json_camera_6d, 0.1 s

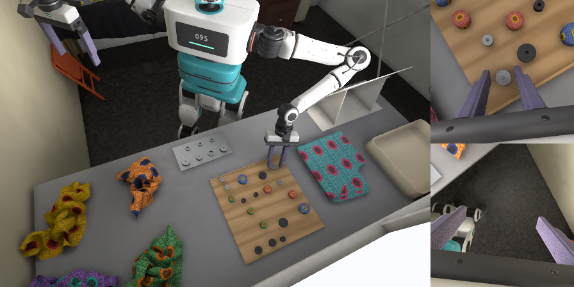R -466 -299 779, -5 52 85, -94 -31 14, 128. L 266 94 1024, -4 82 57, -100 -3 -3, 43. Base. Camera 954, 5 -52 -85
{"right": {"position": [-0.466, -0.299, 0.779], "rotation": [-0.338, 0.795, -0.504, -0.940, -0.311, 0.140], "gripper": 0.128}, "left": {"position": [0.266, 0.094, 1.024], "rotation": [0.013, 0.573, -0.820, -0.999, -0.026, -0.034], "gripper": 0.043}, "base": [0.000, 0.000, 0.000]}

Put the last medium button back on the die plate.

{"right": {"position": [-0.466, -0.299, 0.779], "rotation": [-0.338, 0.795, -0.503, -0.940, -0.311, 0.140], "gripper": 0.128}, "left": {"position": [0.266, 0.100, 1.032], "rotation": [0.013, 0.573, -0.820, -0.999, -0.025, -0.034], "gripper": 0.043}, "base": [0.000, 0.000, 0.000]}
